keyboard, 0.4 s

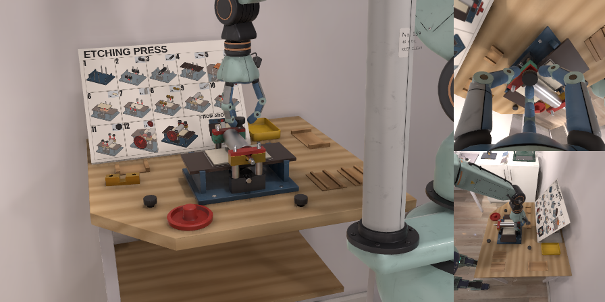R 20 354 1114, 0 100 0, 49 0 -87, 36, tips 0 -26 146, 23 13 146, -22 13 146. Base. Camera 482, -1 36 93, 100 2 0

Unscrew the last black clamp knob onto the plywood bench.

> r4 e31 z2 thumb 0 0 1 index 0 1 0 middle -1 0 1
